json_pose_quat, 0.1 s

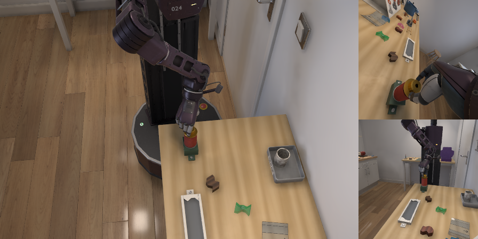R 472 -104 126, -1 0 -100, 80 -61 0, 19, tips 12 17 104, 13 62 105, 5 36 62, -8 34 54, -18 33 49. Base. Camera 1114 -356 1146, -55 18 -81, 33 94 -1
{"arm": {"position": [0.472, -0.104, 0.126], "rotation": [0.000, -0.896, -0.444, 0.005], "gripper": 0.019, "thumb": [0.012, 0.017, 0.104], "index": [0.013, 0.062, 0.105], "middle": [0.005, 0.036, 0.062], "ring": [-0.008, 0.034, 0.054], "little": [-0.018, 0.033, 0.049]}, "base": [0.000, 0.000, 0.000]}

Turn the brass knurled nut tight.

{"arm": {"rotation": [0.003, -0.756, -0.654, 0.002], "thumb": [0.012, 0.018, 0.104], "little": [-0.017, 0.033, 0.050]}}
